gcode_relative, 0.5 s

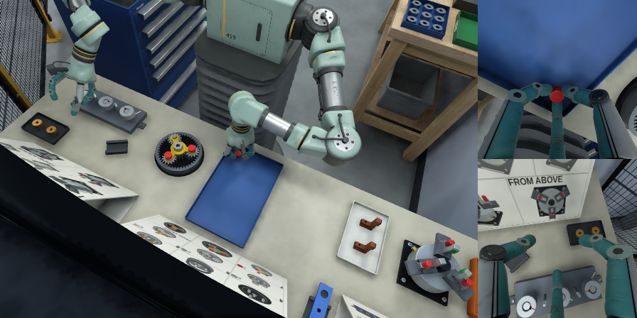R 522 -373 160, 56 -18 -81, -55 -81 -20, 77, tips 0 -47 147, 41 23 146, -40 23 147. L 354 122 18, 0 0 -100, 91 -42 0, 17, tips 0 16 146, 15 -9 145, -14 -8 146. Base. Camera 886 322 896, -50 -18 -85, -44 89 7

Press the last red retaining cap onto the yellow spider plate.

T1 G91 G1 X0.0 Y0.0 Z0.0 A0.0 B0.0 C0.0 S77.5
T2 G91 G1 X1.6 Y-5.6 Z44.5 A0.0 B0.0 C0.0 S2.2
T2 M100 (index) -1.0 0.6 -0.8
